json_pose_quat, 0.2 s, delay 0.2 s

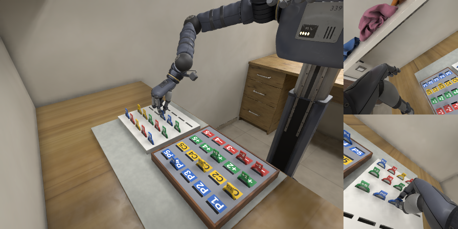R 540 -340 927, 6 -1 -100, 98 -18 6, 0, tips 15 39 125, 16 55 126, 7 44 74, -10 40 66, -21 39 59. L 580 82 1329, 0 0 -100, -100 0 0, 96, tips 15 12 123, 21 -106 124, 4 -106 125, -13 -107 122, -28 -104 102. Base. Camera 917 211 1325, -52 -67 -53, -78 63 -3
{"right": {"position": [0.540, -0.340, 0.927], "rotation": [0.023, 0.768, 0.640, 0.020], "gripper": 0.000, "thumb": [0.015, 0.039, 0.125], "index": [0.016, 0.055, 0.126], "middle": [0.007, 0.044, 0.074], "ring": [-0.010, 0.040, 0.066], "little": [-0.021, 0.039, 0.059]}, "left": {"position": [0.580, 0.082, 1.329], "rotation": [0.000, 0.707, -0.707, 0.000], "gripper": 0.096, "thumb": [0.015, 0.012, 0.123], "index": [0.021, -0.106, 0.124], "middle": [0.004, -0.106, 0.125], "ring": [-0.013, -0.107, 0.122], "little": [-0.028, -0.104, 0.102]}, "base": [0.000, 0.000, 0.000]}

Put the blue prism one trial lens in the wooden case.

{"right": {"position": [0.542, -0.338, 0.960], "gripper": 0.001, "thumb": [0.016, 0.048, 0.122], "index": [0.017, 0.047, 0.123], "middle": [0.007, 0.044, 0.070], "ring": [-0.010, 0.040, 0.062], "little": [-0.020, 0.040, 0.055]}, "left": {"position": [0.580, 0.082, 1.328]}}
